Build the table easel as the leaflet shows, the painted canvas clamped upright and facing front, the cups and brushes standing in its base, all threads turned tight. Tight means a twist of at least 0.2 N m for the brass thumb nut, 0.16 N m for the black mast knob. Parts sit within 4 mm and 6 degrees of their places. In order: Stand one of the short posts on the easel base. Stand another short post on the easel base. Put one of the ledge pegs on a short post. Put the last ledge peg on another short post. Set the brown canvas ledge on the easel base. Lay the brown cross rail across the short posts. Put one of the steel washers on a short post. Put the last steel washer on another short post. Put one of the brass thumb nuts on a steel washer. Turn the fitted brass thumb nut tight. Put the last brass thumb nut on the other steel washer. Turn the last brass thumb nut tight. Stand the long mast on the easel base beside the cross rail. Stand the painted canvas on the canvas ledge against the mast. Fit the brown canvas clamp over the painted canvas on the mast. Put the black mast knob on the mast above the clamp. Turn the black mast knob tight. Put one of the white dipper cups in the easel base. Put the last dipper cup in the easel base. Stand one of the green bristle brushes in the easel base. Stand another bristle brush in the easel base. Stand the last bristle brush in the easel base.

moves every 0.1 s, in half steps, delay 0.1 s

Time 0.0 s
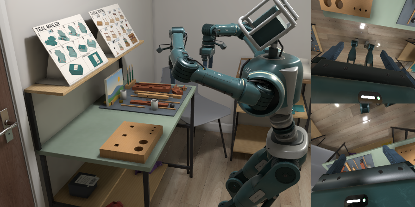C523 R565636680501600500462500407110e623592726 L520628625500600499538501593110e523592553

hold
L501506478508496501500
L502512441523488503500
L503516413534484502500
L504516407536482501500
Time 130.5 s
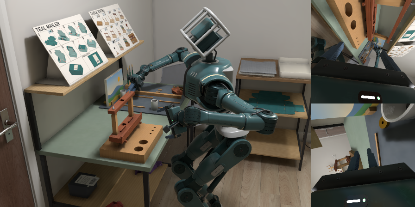C523 R450688731454548425516587546024e540645807 L502664581450550571471413541110e603648549

R507500568502534484500
R505502566502534484500
R504502564504534481500
R506498562504534481500
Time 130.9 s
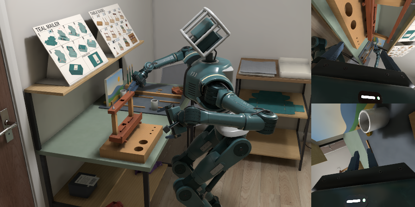C523 R452688745444555438537583541024e549643808 L502664581450550571471413541110e603648549

R508498558506532481500
R507498554506532481500
R507498554508532481500
R507498554508534483500
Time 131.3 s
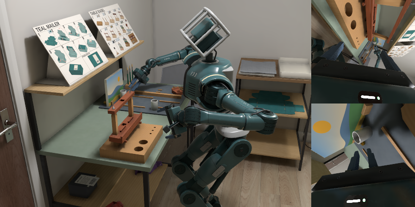C523 R453688757439565455557575533024e556642808 L502664581450550571471413541110e603648549

R505500550508534483500e508502501
R504504548508532481500
R504504548508532481500
R506506548510534483500
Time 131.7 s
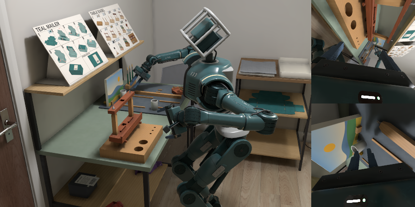C523 R454688768440576474573565521024e558641808 L502664581450550571471413541110e603648549

R506506546510534483500
R506506544508534483500
R508506545508534485500
R510506545510532485500
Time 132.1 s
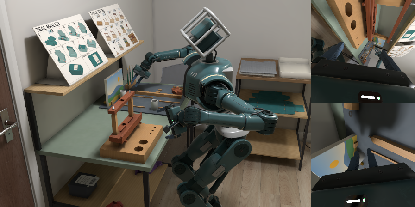C523 R456689778446584493584554505024e556641808 L502664581450550571471413541110e603648549

R510508543510532485500
R509510541508534485500
R511514541508534487500
R513518539508534487500
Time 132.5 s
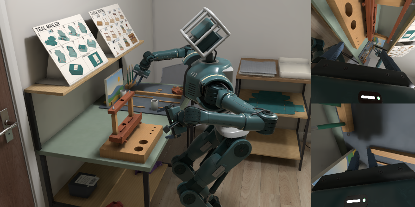C523 R458691787456589511588545487024e553641808 L502664581450550571471413541110e603648549

R512520533508530487500
R510516527507526489500
R507512519505518493500
R504508512503512496500
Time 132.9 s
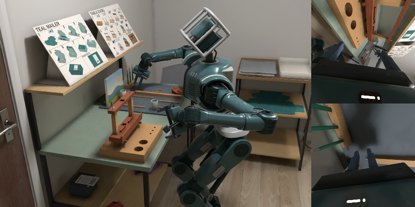C523 R460694794467591524588539471024e549642808 L502664581450550571471413541110e603648549

R503504506
R501502504502502498500
hold
R500500500
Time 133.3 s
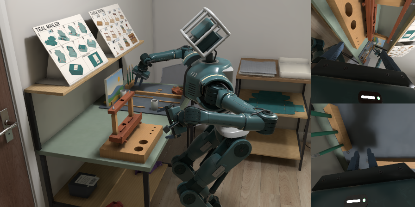C523 R461695795470592527587538469024e548642808 L502664581450550571471413541110e603648549

hold
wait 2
R480500505501500504500
R463498509503500506500
R453498512503500506500
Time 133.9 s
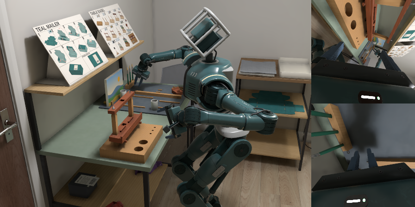C523 R459695795469591527587539469024e547643808 L502664581450550571472413541110e603648549

R453498514503500508500
R453496514503500508500
R453496514503500508500
R456496516503500508500
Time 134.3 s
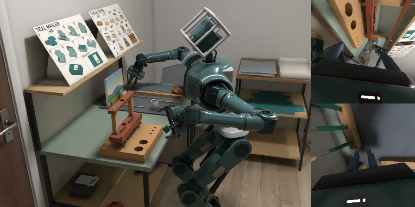C523 R449695798465589529585543470024e540644807 L502664581450550571471413541110e603648549

R456498518503502508500
R458498520503504508500
R460498519501506508500
R462500521499508506500
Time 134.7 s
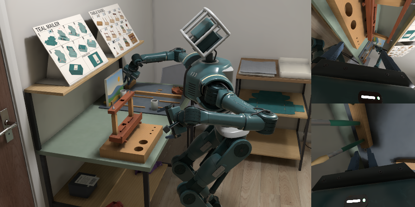C523 R440694802461587531582548469024e534646805 L502664581450550571471413541110e603648549

R464502519497512504500
R468506516494516503500e468500490
R473508512492518501500
R479508507488520498500
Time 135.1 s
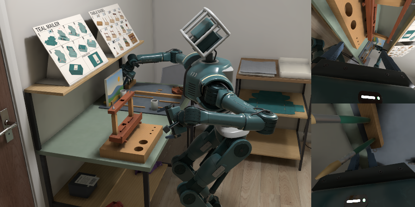C523 R432695806461586532578550461024e528647803 L502664581450550571471413541110e603648549

R484512500485522494500
R493516495481524492500
R503518490478524489500
R513516488480520486500
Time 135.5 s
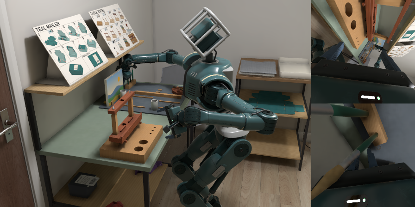C523 R429697806469591528572542444024e521647800 L502664581450550571471413541110e603648549

R515514488484516486500
R511510492491512489500
R507506495493508493500
hold
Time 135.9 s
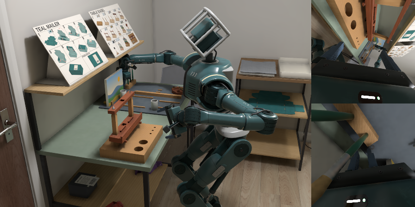C523 R431700804480596521567529431024e517648798 L502664581450550571471413541110e603648549

R502502500498502498500
hold
hold
hold
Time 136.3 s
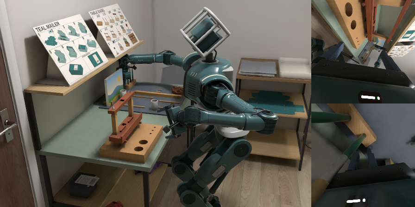C523 R432701804482597519566526429024e517648798 L502664581450550571471413541110e603648549

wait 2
R508502499497508490500
R516506498493516481500
R516510496491520477500
R516510496489522477500
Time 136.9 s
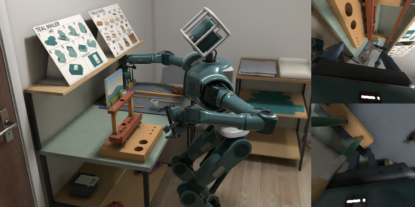C523 R434701804492598517562518424024e514648797 L502664581450550571471413541110e603648549

R513512494489522479500
R511512492489522481500
R509512491492518485500
R507510493495514491500
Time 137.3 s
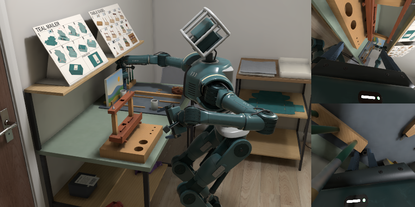C523 R437704803509599509550503414024e508649792 L502664581450550571471413541110e603648549

R504508497497508494500
R502508498
hold
hold
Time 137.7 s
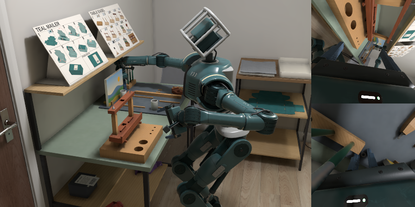C523 R437705802513599507546500411024e505650790 L502664581450550571471413541110e603648549

hold
R500502502500498500476
hold
hold
hold
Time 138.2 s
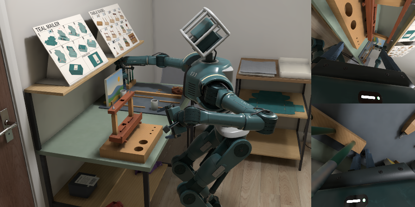C523 R437705802512599507547500412014e505650790 L502664581450550571471413541110e603648549

R504498499500500500500
R501490504503496504500
R495486509505492509500
R491486509508488513500
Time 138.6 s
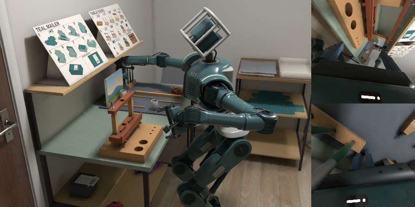C523 R437704802510599508549502413014e506650791 L502664581450550571471413541110e603648549

R489490508506488513500
R490494503505490509500
R496498503503494506500
R498498502
